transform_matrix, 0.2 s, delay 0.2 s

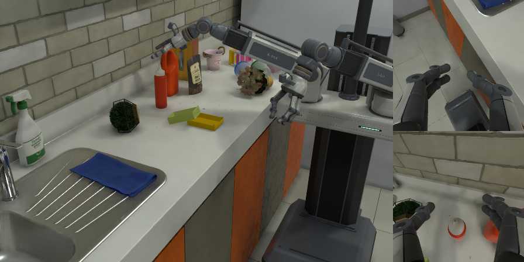R 282 -793 257, 30 -80 -52, -94 -35 0, 90, tips 0 -54 145, 12 52 147, -12 53 147. L 558 -143 197, 45 -27 -85, -53 -85 -1, 31, tips 0 25 146, 12 -23 147, -12 -23 147. Camera 1762 197 766, -79 -42 -45, -47 88 0
right matrix: 0.177 -0.938 0.297 0.282 -0.485 -0.346 -0.803 -0.793 0.856 -0.002 -0.516 0.257; gripper: 0.090; thumb: 0.000 -0.054 0.145; index: 0.012 0.052 0.147; middle: -0.012 0.053 0.147
left matrix: 0.719 -0.531 0.449 0.558 -0.454 -0.847 -0.275 -0.143 0.526 -0.006 -0.850 0.197; gripper: 0.031; thumb: 0.000 0.025 0.146; index: 0.012 -0.023 0.147; middle: -0.012 -0.023 0.147

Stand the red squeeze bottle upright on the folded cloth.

right matrix: 0.181 -0.937 0.299 0.287 -0.488 -0.350 -0.800 -0.786 0.854 -0.001 -0.521 0.223; gripper: 0.079; thumb: 0.000 -0.049 0.145; index: 0.012 0.046 0.147; middle: -0.012 0.047 0.147
left gripper: 0.030; middle: -0.012 -0.024 0.147
